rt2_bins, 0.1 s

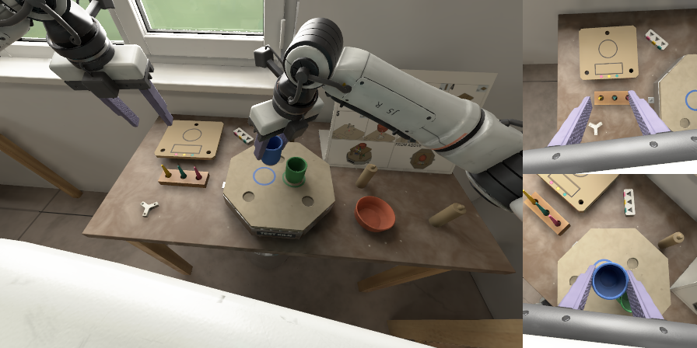R 480 71 174, 24 23 -94, 68 -73 0, 54. L 452 349 238, 30 8 -95, 26 -97 0, 68. Base. Camera 142 16 523, 59 13 -80, 22 -98 0

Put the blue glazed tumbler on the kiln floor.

0 127 131 114 129 127 134 166 128 128 128 128 128 128 119 128 128 128
